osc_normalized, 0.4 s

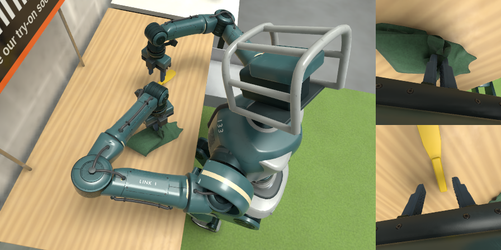R 463 -139 234, 0 1 -100, -99 12 0, 51. L 339 56 209, -1 1 -100, -45 -89 -1, 8. Base. Camera 105 405 1002, 15 -46 -88, -88 -47 9

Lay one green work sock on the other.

[0.000, 0.000, 0.000, 0.002, 0.000, -0.005, 0.07, -0.061, -0.098, -0.180, -0.002, 0.000, -0.093, 0.13, 0.000, 0.000, 0.000]
